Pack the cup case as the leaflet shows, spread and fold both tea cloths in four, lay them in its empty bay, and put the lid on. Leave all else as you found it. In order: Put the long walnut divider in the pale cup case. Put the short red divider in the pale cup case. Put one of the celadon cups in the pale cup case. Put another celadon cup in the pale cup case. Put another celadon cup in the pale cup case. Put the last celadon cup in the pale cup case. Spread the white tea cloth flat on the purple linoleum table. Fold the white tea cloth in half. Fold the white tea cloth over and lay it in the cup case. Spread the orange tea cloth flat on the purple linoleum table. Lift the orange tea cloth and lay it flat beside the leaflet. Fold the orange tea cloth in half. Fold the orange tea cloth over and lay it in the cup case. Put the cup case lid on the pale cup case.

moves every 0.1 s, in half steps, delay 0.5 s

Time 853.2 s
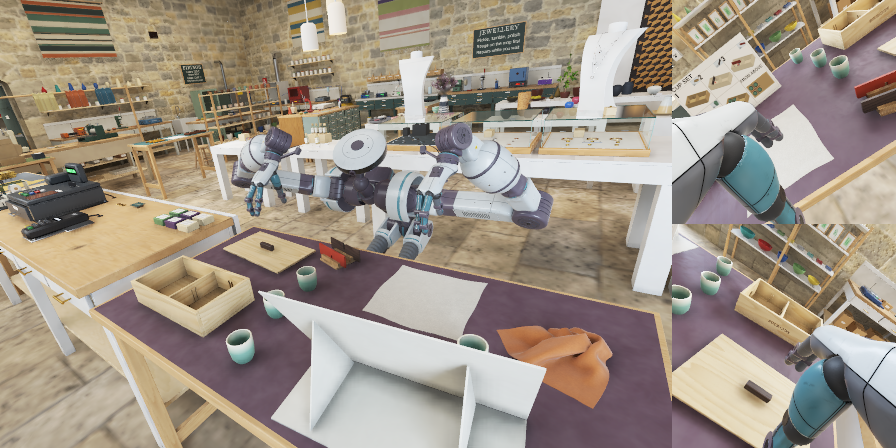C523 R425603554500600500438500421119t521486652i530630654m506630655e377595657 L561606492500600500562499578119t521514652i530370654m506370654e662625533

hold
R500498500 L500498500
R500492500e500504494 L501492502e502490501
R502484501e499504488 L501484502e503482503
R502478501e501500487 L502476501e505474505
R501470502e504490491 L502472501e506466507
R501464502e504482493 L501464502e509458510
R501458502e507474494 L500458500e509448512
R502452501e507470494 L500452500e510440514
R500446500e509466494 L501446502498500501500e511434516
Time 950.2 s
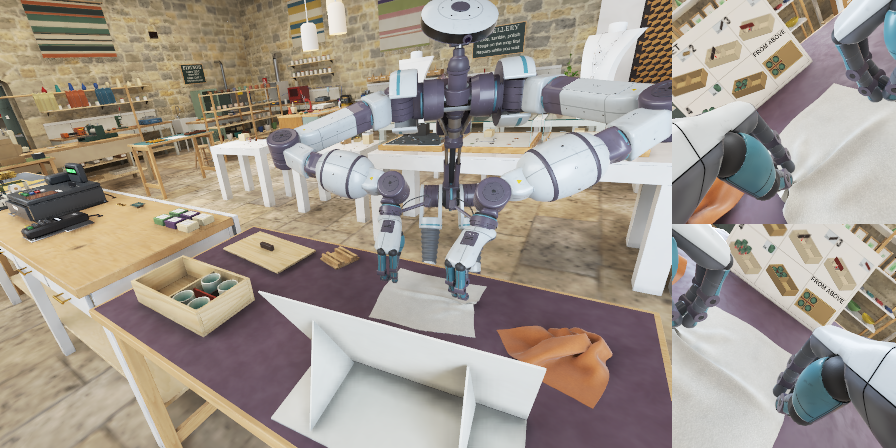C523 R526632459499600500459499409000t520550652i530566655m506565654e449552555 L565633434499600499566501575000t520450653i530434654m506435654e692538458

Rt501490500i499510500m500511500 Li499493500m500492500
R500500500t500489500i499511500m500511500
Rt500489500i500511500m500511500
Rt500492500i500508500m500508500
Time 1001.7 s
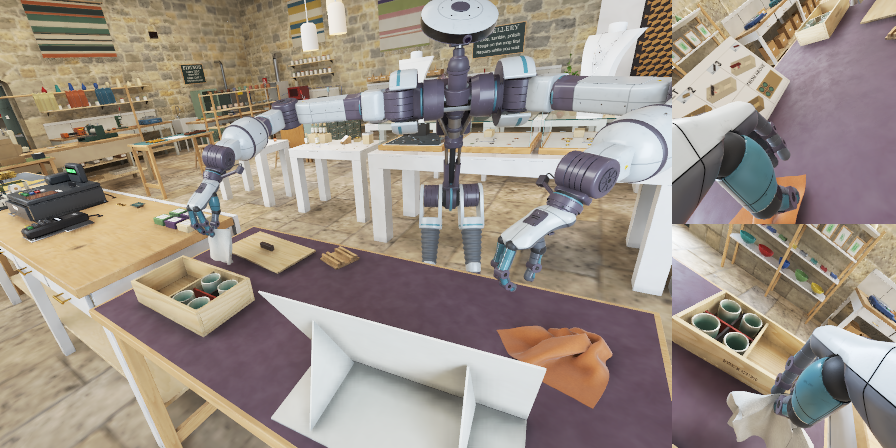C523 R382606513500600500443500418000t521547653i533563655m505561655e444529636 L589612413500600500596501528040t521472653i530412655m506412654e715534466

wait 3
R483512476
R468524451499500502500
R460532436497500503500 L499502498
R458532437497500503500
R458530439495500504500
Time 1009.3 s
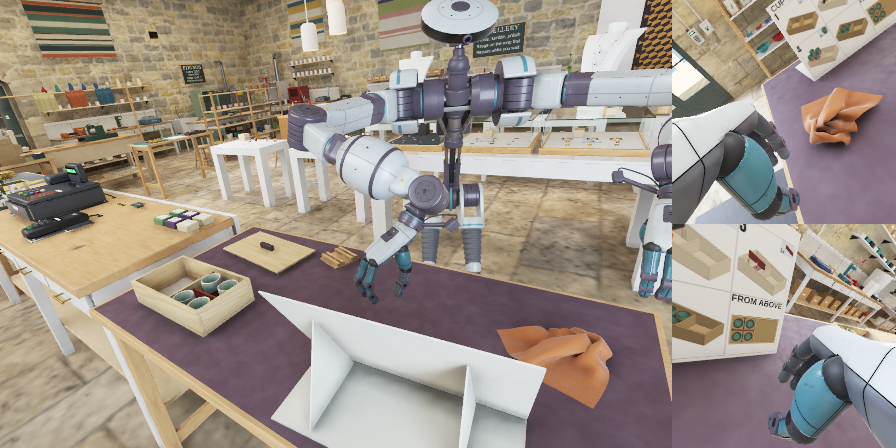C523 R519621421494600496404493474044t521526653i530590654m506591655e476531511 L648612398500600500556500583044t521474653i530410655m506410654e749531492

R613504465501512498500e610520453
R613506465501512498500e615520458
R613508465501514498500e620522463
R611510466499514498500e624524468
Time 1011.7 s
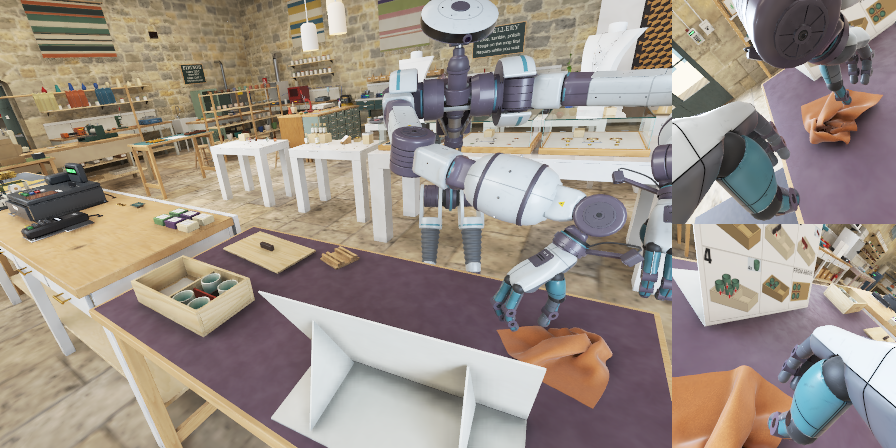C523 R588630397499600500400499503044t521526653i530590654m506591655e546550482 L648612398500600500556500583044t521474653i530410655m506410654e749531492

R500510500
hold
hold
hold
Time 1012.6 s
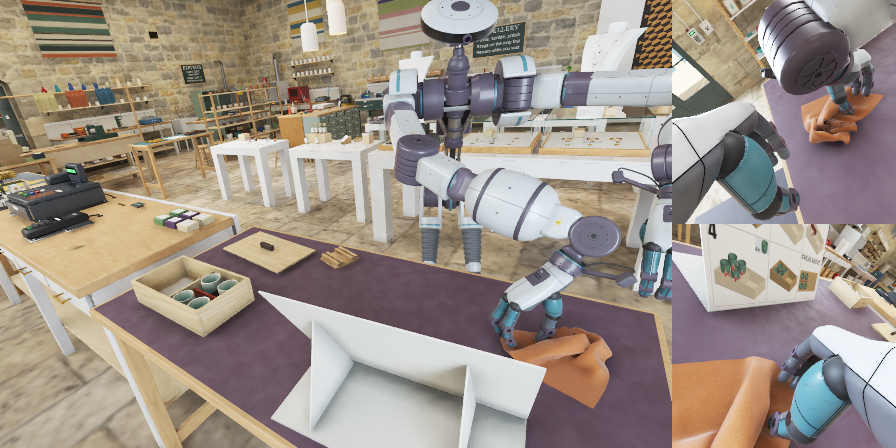C523 R588641397499600500400499503044t521526653i530590654m506591655e549557483 L648612398500600500556500583044t521474653i530410655m506410654e749531492

Rt500504500i500496500m500495500
Rm500495500
Rt500504500i500496500m500495500
Rt500504500i500496500m500495500
Rt500505500i500496500m500495500
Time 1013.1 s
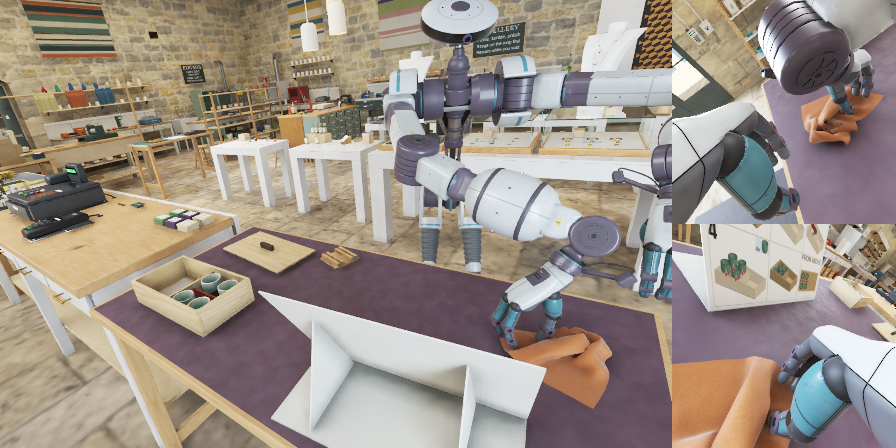C523 R588641397500600500400500503039t521528653i530588654m506586655e549557483 L648612398500600500556500583044t521474653i530410655m506410654e749531492

Rt500505500i500496500m500495500
Rt500505500i500496500m500495500
Rt500505500i500496500m500495500
Rt500505500i500496500m500495500
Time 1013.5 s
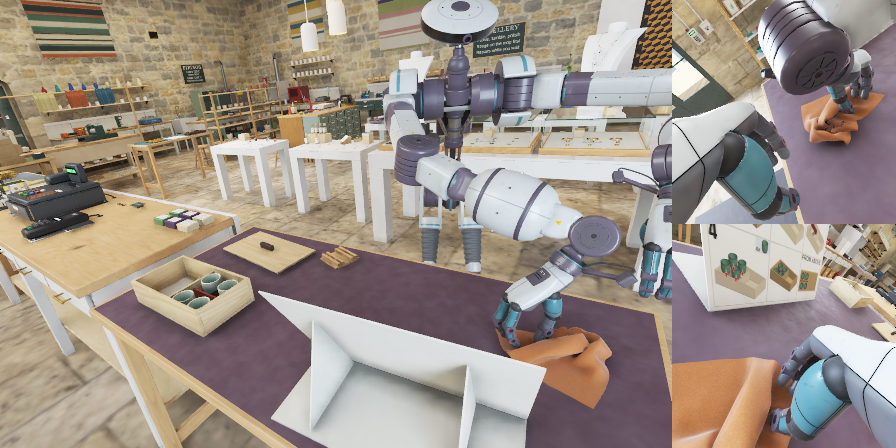C523 R588641397500600500400500503031t521531653i530584654m506581655e549557483 L648612398500600500556500583044t521474653i530410655m506410654e749531492

R498504501t500506500i500496500m500495500
Rt500506500i500496500m500495500
Rt500506500i500496500m500494500
Rt500506500i500496501m500494500
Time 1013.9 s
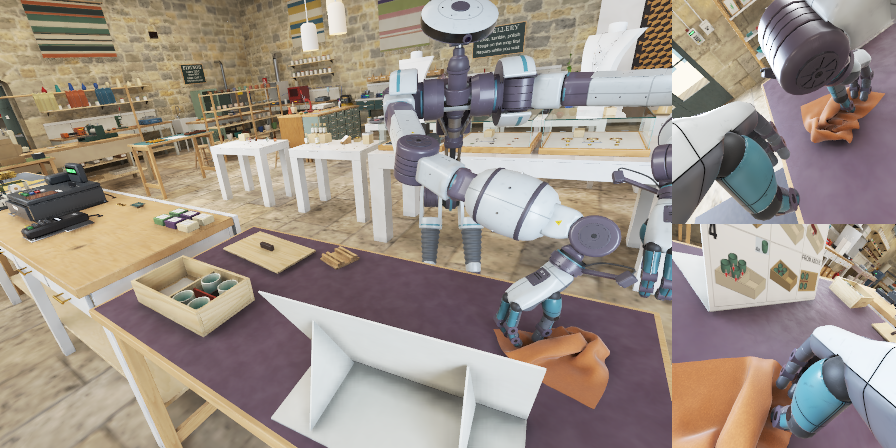C523 R588641397500600500400500503022t521535653i530579654m506574655e549557483 L648612398500600500556500583044t521474653i530410655m506410654e749531492

Rt500506499i500496500m500494499
Rt500507500i500495500
Rt500506500i500493500
Rt501506500m500499500
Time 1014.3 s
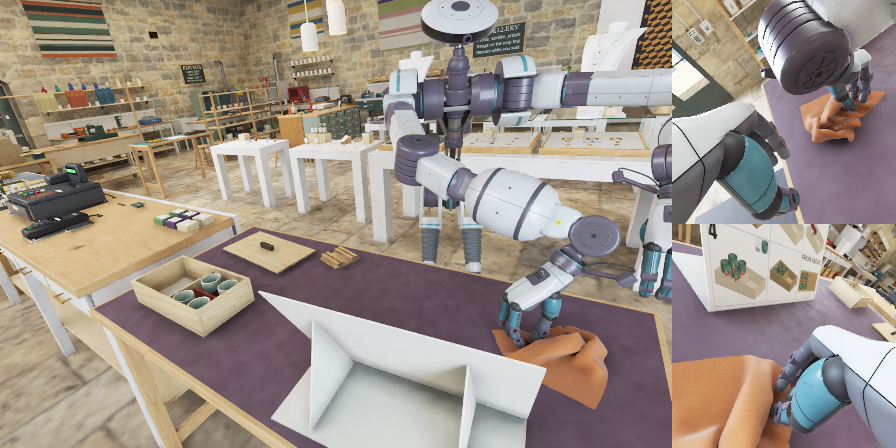C523 R588640397500600500400500503011t521540654i530574654m506568655e548557483 L648612398500600500556500583044t521474653i530410655m506410654e749531492

Rt501507499i500493499
Rt501509497i499494498m500498499
Rt502519493i499488495m501493497
Rt503528489i499482492m501490495
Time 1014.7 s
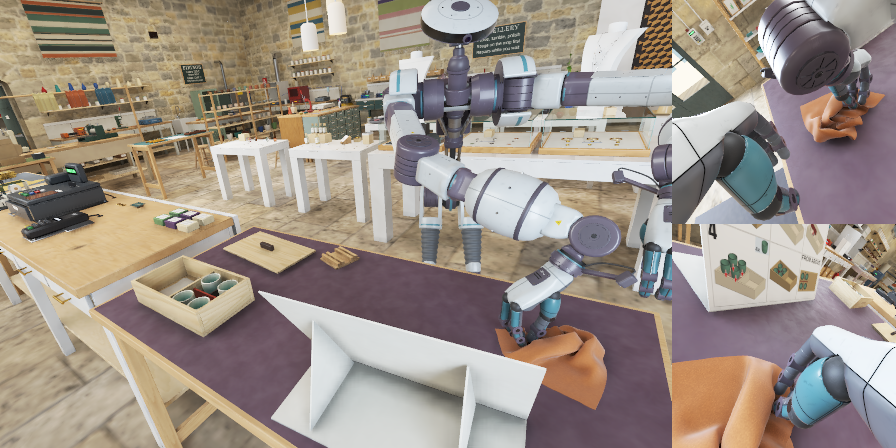C523 R588641397499600500400499503000t521546653i530569655m506562654e549557483 L648612398500600500556500583044t521474653i530410655m506410654e749531492

Rt504530488i499481492m501490495
hold
Ri495486493
R500500500
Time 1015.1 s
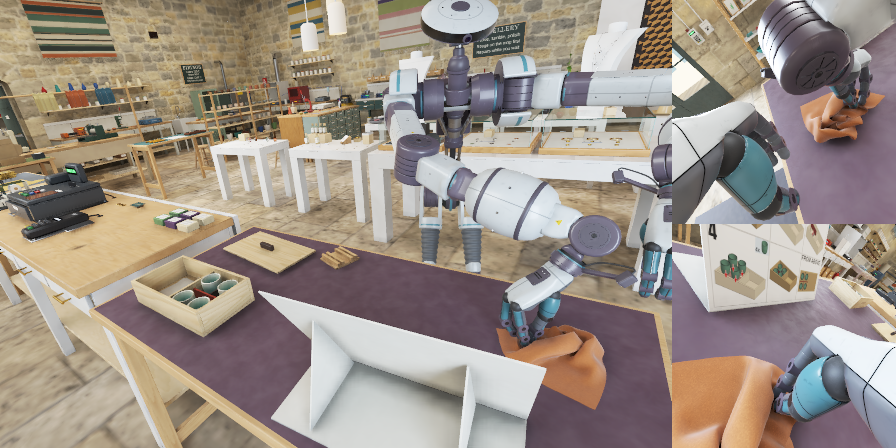C523 R588640397499600500400499503000t521548654i530564655m506562655e549557483 L648612398500600500556500583044t521474653i530410655m506410654e749531492

R500488500
R500476500e493480496
R500458500
R498452501t504526489
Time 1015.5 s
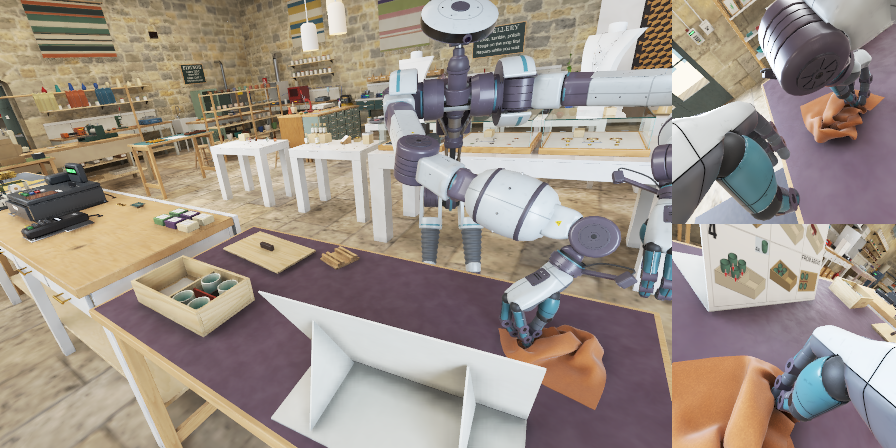C523 R588641397499600500400499503000t521553653i532560654m506561654e549557483 L648612398500600500556500583044t521474653i530410655m506410654e749531492

R498466501
hold
R502500499
hold
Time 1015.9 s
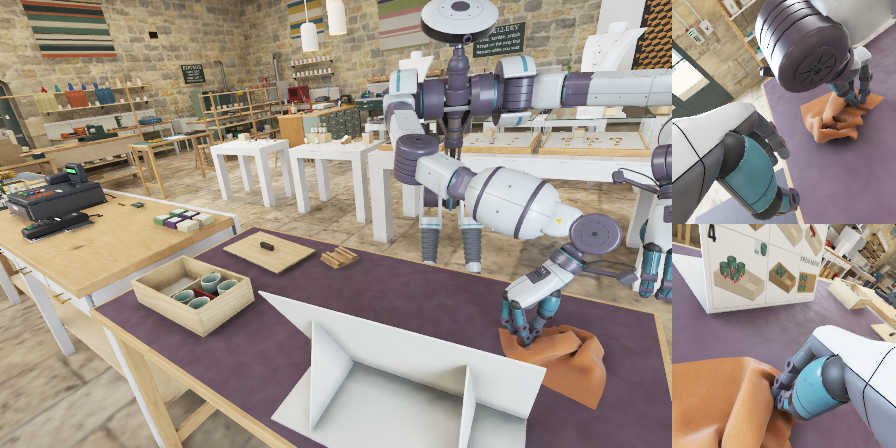C523 R588638397499600500400499503000t520553653i533560654m506561655e548555482 L648612398500600500556500583044t521474653i530410655m506410654e749531492

hold
hold
R499500502
hold
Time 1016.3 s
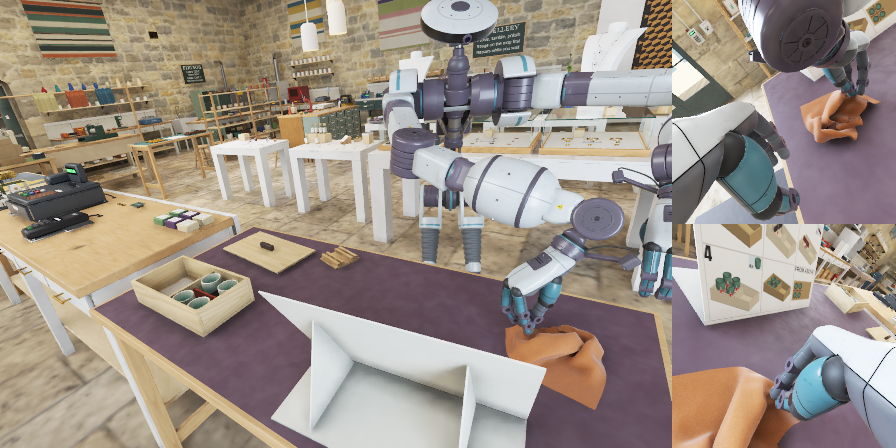C523 R588632397499600500400499503000t520553653i533560654m506561655e546551482 L648612398500600500556500583044t521474653i530410655m506410654e749531492

hold
hold
hold
R499500504500486500500
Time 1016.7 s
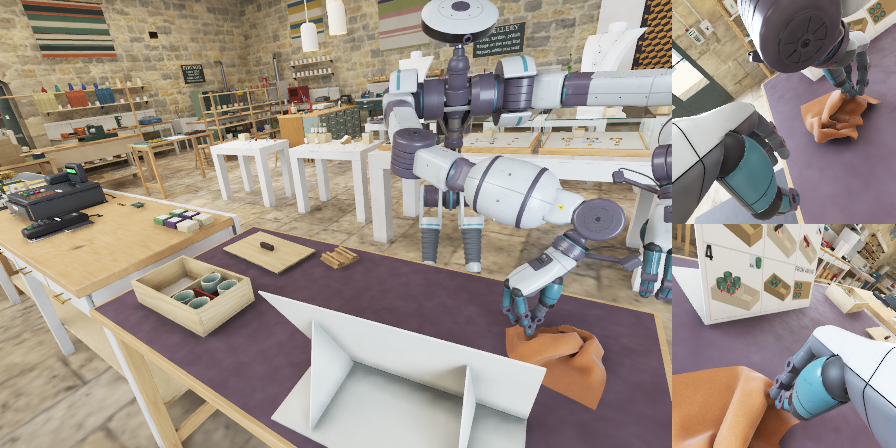C523 R588632397499600500400499503000t520553653i533560654m506561655e546551482 L648612398500600500556500583044t521474653i530410655m506410654e749531492

R496500507500472500500
R494500510500464500500
R494500510500462500500e449482504
R496500509500462500500e451480503
R496498507500464500500e452480505 L496502495
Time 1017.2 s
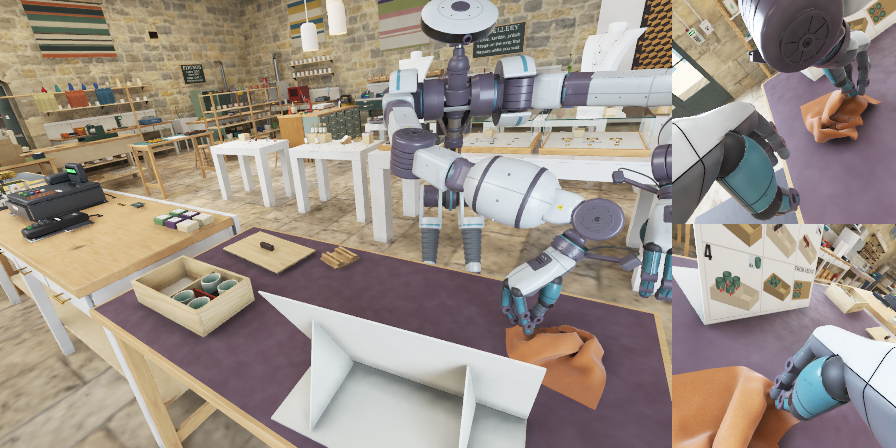C523 R588632397499600500400499503000t520553653i533560654m506561655e546552482 L648612398500600500556500583044t521474653i530410655m506410654e749531492

R496500509502464499500 L477508469
R496500509501464498500 L453516440
R495500505499464498500 L435520422e430506432
R493500504499464498500 L432522419e421506430
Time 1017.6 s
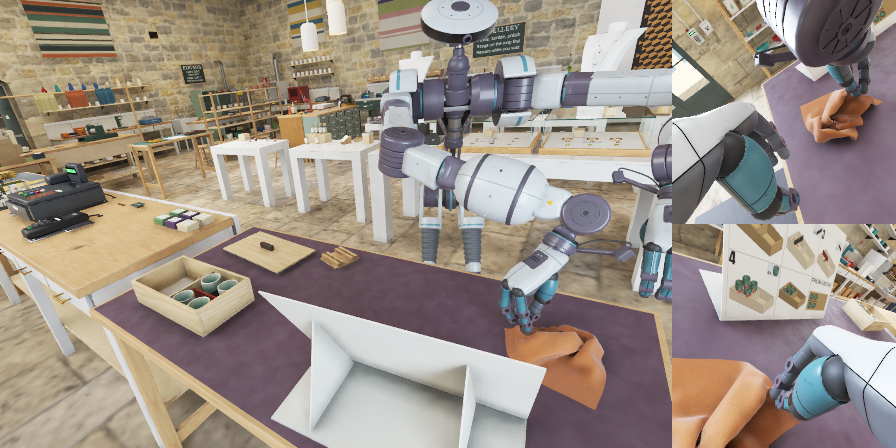C523 R587632399499600500402499481000t520553653i533560654m506561655e537549483 L648612398500600500556500583044t521474653i530410655m506410654e749531492

R496498507500464500500 L434518418e420508435
R497498511500464500500 L437518422e417514440
R497500511500462500500 L438520424e416518444
R496496507499462498500 L434520427e413518449
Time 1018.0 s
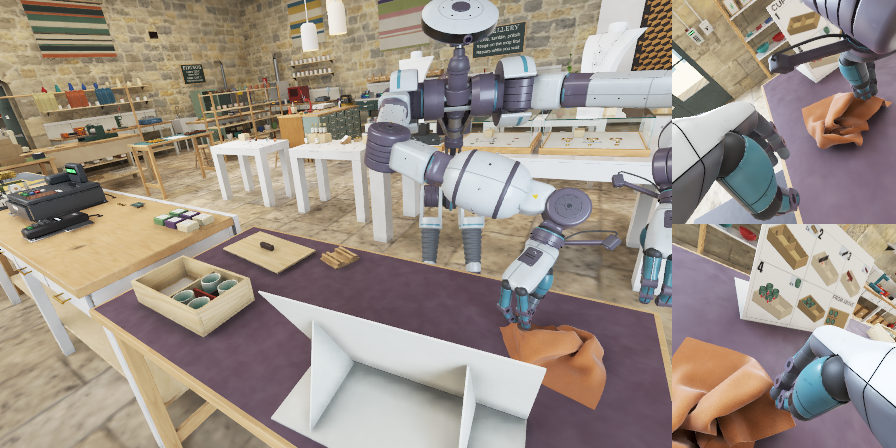C523 R587631401499600500410499456000t520553653i533560654m506561655e528546484 L644614393500600500556500583044t521474653i530410655m506410654e743532486

R494500508501464498500 L427528439498504501500e415522455
R496500507501466498500i495485493 L421530455496510501500e419524462
R497500505499478498500 L421532484496520501500
L423534513496530499500
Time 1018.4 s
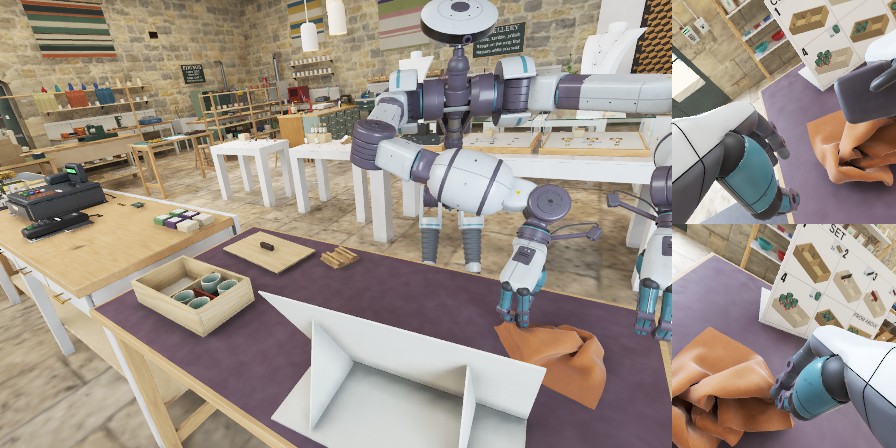C523 R586632402498600499424498434000t520553653i533560654m506561655e519543486 L630618377500600501556499583044t521474653i530410655m506410654e726534473

L425534531496534501500
Ri497483492 L429534536498534501500
L455522525498522501500e480516495
Le493502498
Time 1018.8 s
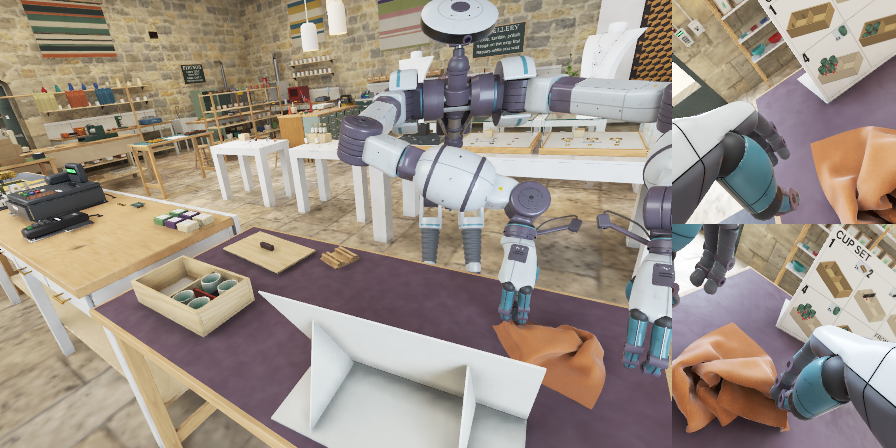C523 R585631404499600499444499417000t520555652i533560654m506561655e510540489 L615623364500600501559499581044t521474653i530410655m506410654e709538464

hold
hold
hold
hold
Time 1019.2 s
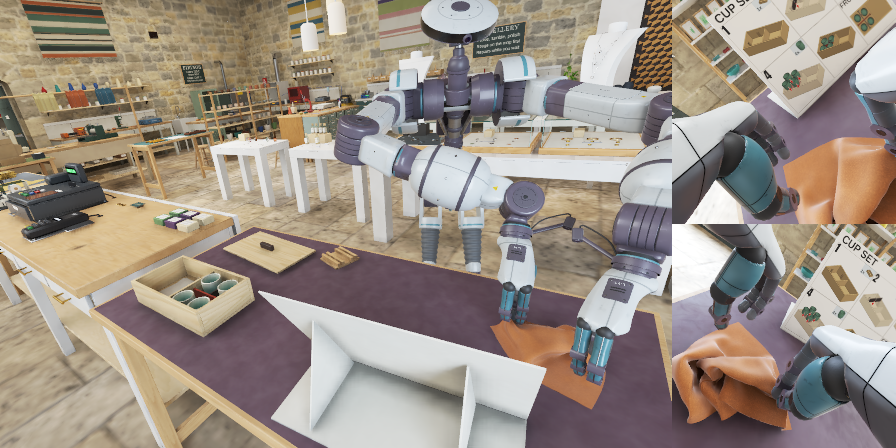C523 R585631404500600499447499415000t519555652i532561654m505561655e509540490 L600630369500600500575500566044t521474653i530410655m506410654e700545461

L498500501
hold
L498500501
hold
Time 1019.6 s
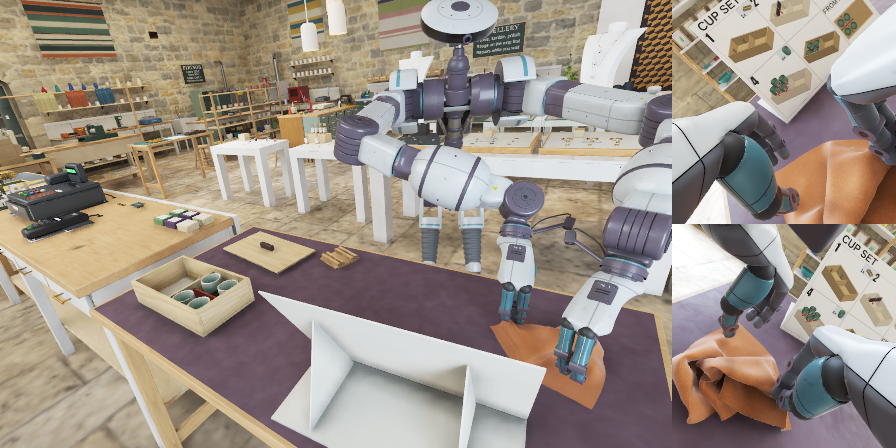C523 R585631404500600499447499415000t519555652i532561654m505561655e509540490 L598631370500600499578501563044t521474653i530410655m506410654e699545461

hold
L500516500
L500534500
L500544500
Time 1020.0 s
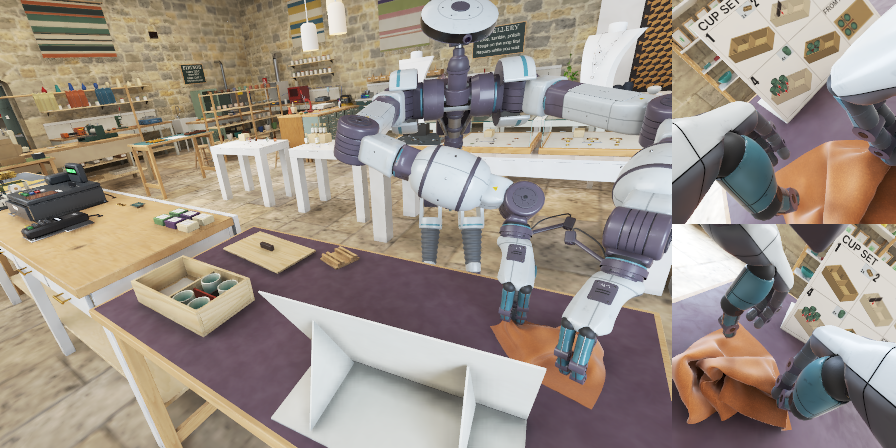C523 R585631404500600499447499415000t519555652i532561654m505561655e509540490 L597631371500600499578501563044t521474653i530410655m506410654e699545461

L500540500
L500530500500500500500
L500522500
L500512500
hold
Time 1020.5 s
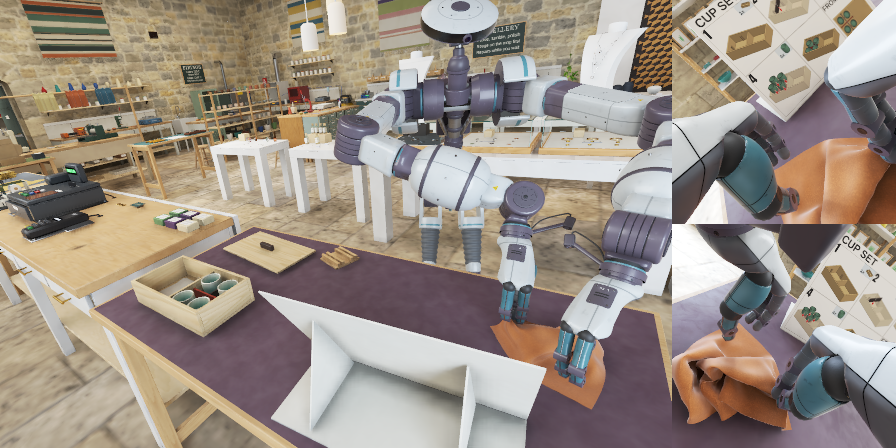C523 R585631404500600499447499415000t519555652i532561654m505561655e509540490 L597634371500600499578501563044t521474653i530410655m506410654e698547461

hold
hold
L502504499
Lt501498500i500502500m500501500
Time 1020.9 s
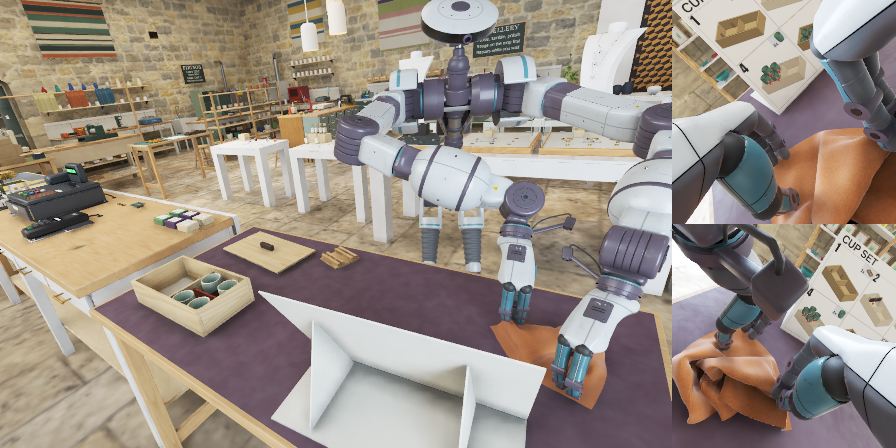C523 R585631404500600499447499415000t519555652i532561654m505561655e509540490 L597641370500600499578501563044t521474653i530410655m506410654e696551461

Lt501495500i500505500m500505500
hold
Li500505500m500505500
Lt500496500i500505500m500505500
L500504500i500505500m500505500
Lt500496500i500505500m500505500
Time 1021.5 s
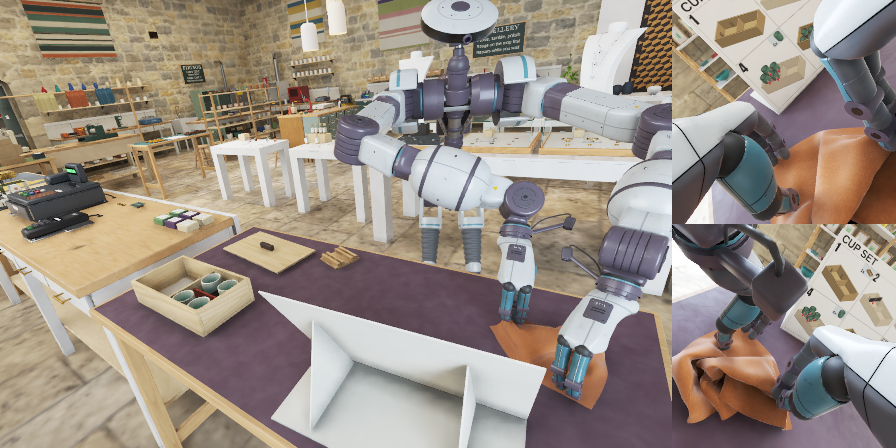C523 R585631404500600499447499415000t519555652i532561654m505561655e509540490 L597641371500600499578501563044t521474653i530410655m506410654e696551461

Lt500496500i500505500m500505500
Lt500495500i500505500m500505500
Lt500495500i500506500m500505500
Lt500495500i500506500m500505500
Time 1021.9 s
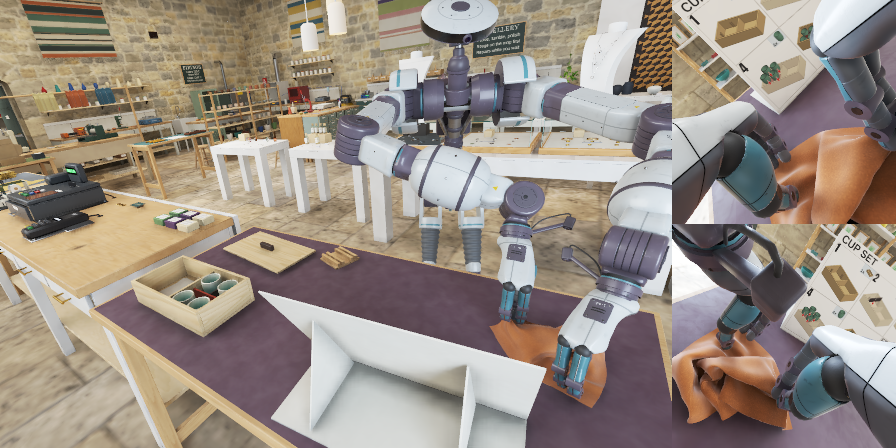C523 R585631404500600499447499415000t519555652i532561654m505561655e509540490 L597641371500600499578501563034t522470653i530416655m506416654e696551461

Lt500495500i500506500m500505500
Lt500495500i500506500m500505500
Lt500495500i500506500m500505500
Lt500495500i500506500m500505500
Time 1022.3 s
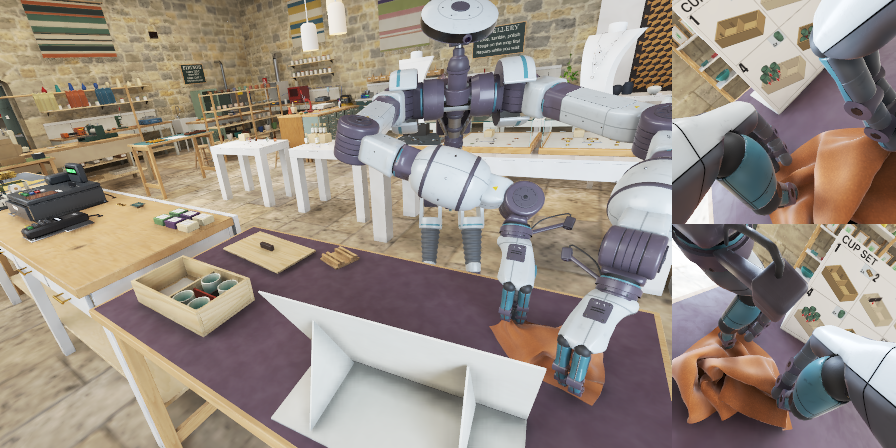C523 R585631404500600499447499415000t519555652i532561654m505561655e509540490 L597641371500600499578501563024t521466653i530422655m506422654e696551461

Lt500494500i500507499m500505500
Lt500494500i500507499m500505500
L502504501t500494500i500506499m500505500
Lt500493499m500505500
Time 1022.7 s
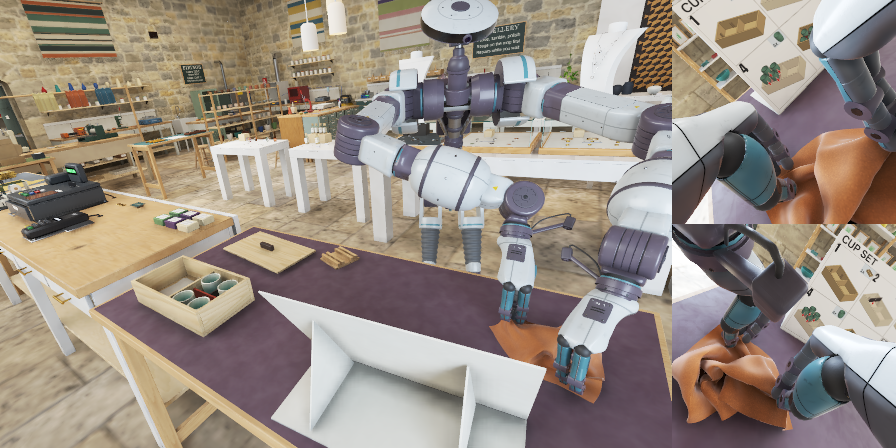C523 R585631404500600499447499415000t519555652i532561654m505561655e509540490 L597640371500600499578501563012t521461653i530429655m506428654e696551461

Lt500492499
Lt501491498i499507498m500502499
Lt502480494i499514495m500505497
Lt503471488i498520491m501509495
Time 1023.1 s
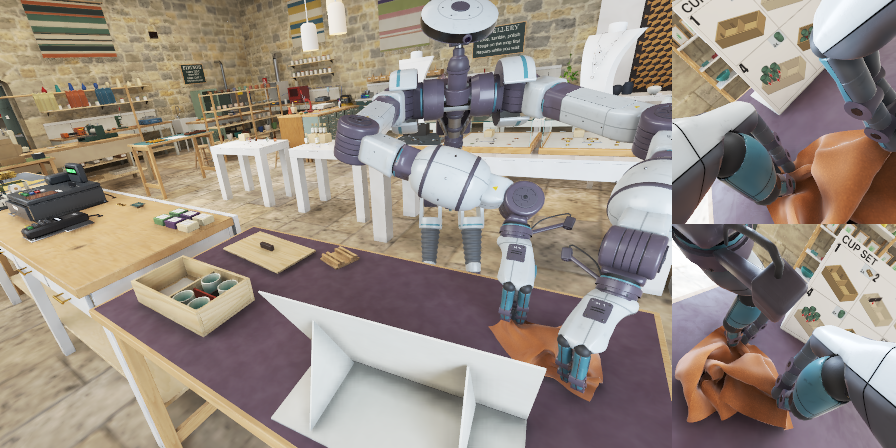C523 R585631404500600499447499415000t519555652i532561654m505561655e509540490 L597640371499600499578501563000t521456654i530436655m506435655e696551461

Lt503469487i498522490
Li496521491
Lt503470488i494518492
L502502499i496520491
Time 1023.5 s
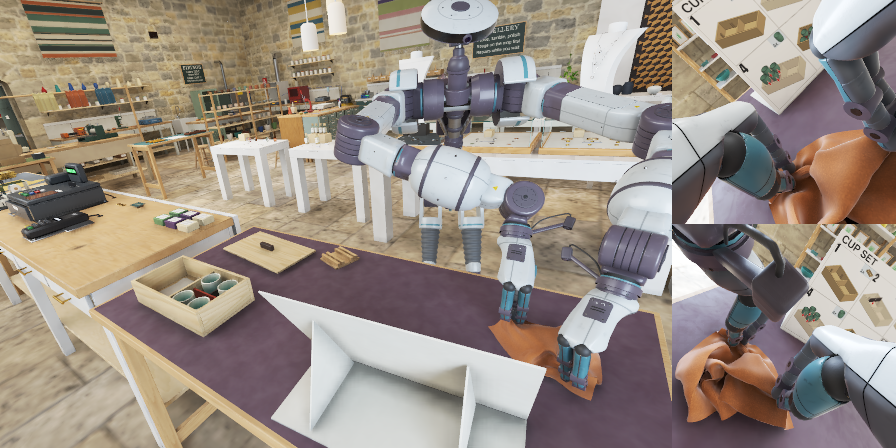C523 R585631404500600499447499415000t519555652i532561654m505561655e509540490 L597640371500600499578501563000t521454654i530436655m506438655e696551461

L502492499e503488497
L504476499e505480496
L500460500e510474497
L499450498
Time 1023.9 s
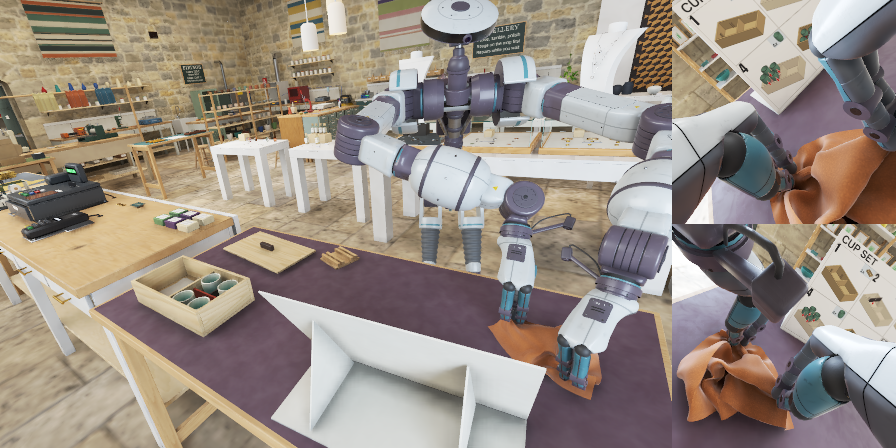C523 R585631404500600499447499415000t519555652i532561654m505561655e509540490 L597640371500600499578501563000t521452654i531437655m506440654e696551461

L498466501
hold
L500498500
hold
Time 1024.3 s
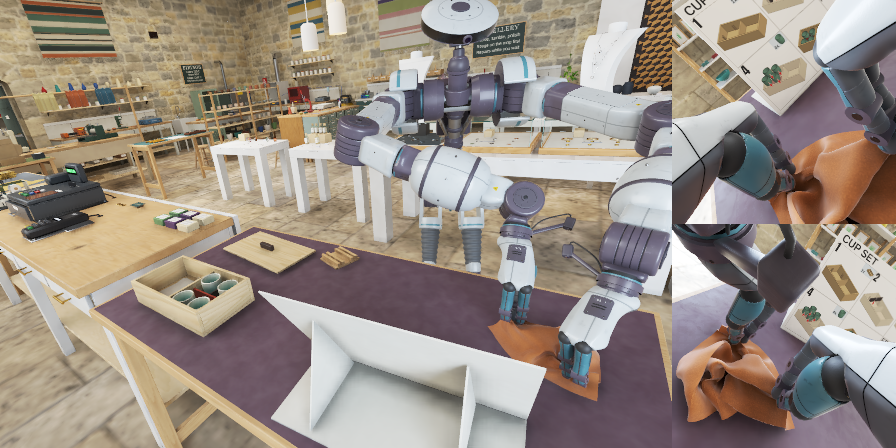C523 R585631404500600499447499415000t519555652i532561654m505561655e509540490 L597638371500600499578501563000t521454654i530438655m506440654e697549461

hold
hold
hold
hold
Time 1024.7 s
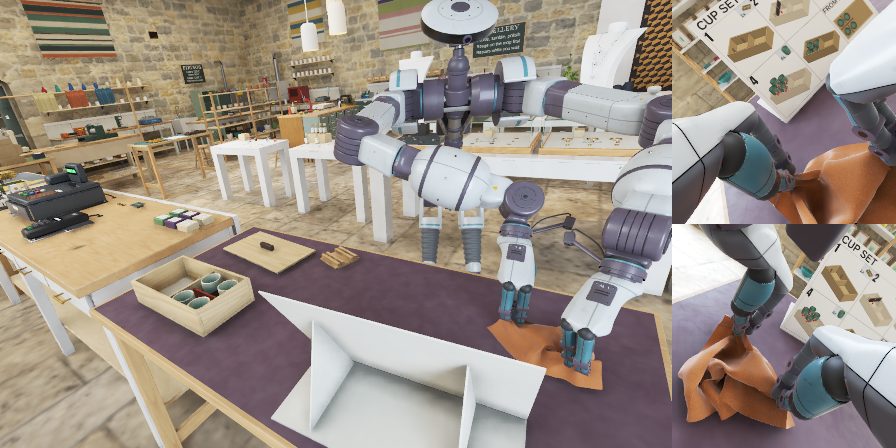C523 R585631404500600499447499415000t519555652i532561654m505561655e509540490 L597632371500600499578501563000t521453654i530438655m506440654e698546461

hold
R498478507502502499500 L508478508500508500500
R495454514502504499500e490470503 L517452518500516500500
R494438516500506500500e488460503 L525434522500522500500
R497440519501506502500e488464503 L524436527502522499500
R495446520502506501500e488472503 L526444526502522499500
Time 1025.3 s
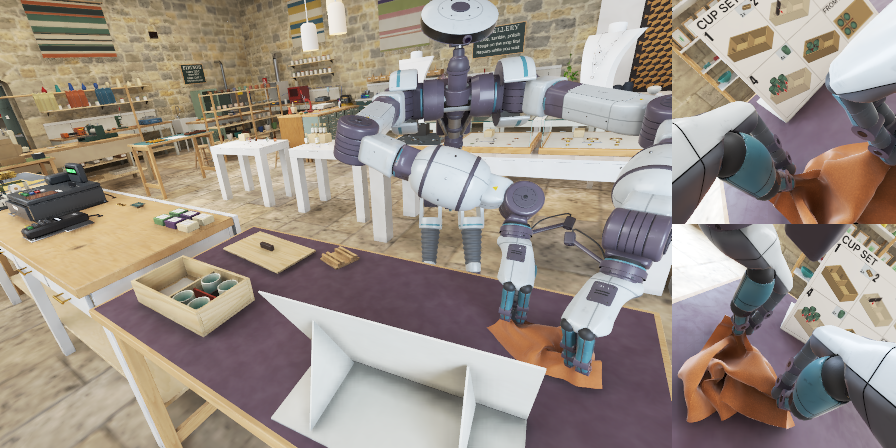C523 R585631404500600499447499415000t519555652i532561654m505561655e509540490 L597632371500600499578501563000t521453654i530438655m506440654e699546461

R495442512502504499500e486468504 L523442523502522499500
R495442512502506499500e489466505 L522438521502522499500
R497448513e493470504 L521444523502520499500
R498464509 L515462517502512499500
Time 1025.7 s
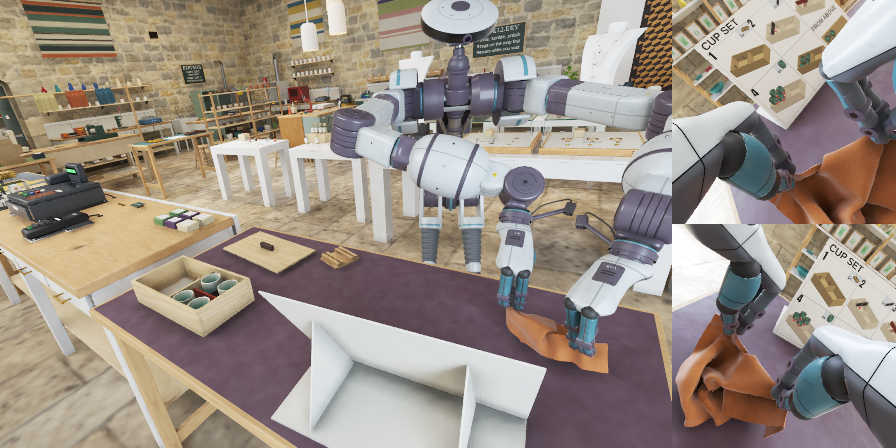C523 R585622407500600499445499417000t519555652i532561654m505561655e507535490 L601622374500600499584501554000t521453654i530438655m506440654e703543462

R499484504500502500500 L506486509502506499500
hold
hold
hold
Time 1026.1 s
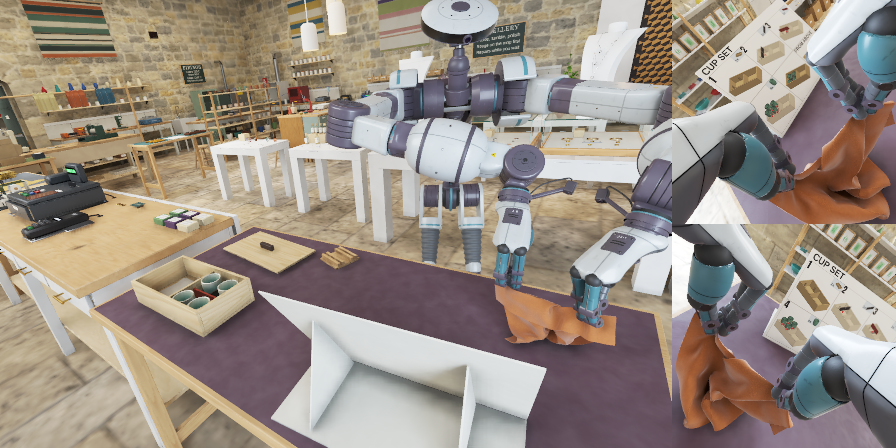C523 R584610410500600500441500419000t519555652i532561654m505561655e504529491 L605611379500600499591500540000t521453654i530438655m506440654e710539464

R500500500 L500498500
hold
hold
L500500500
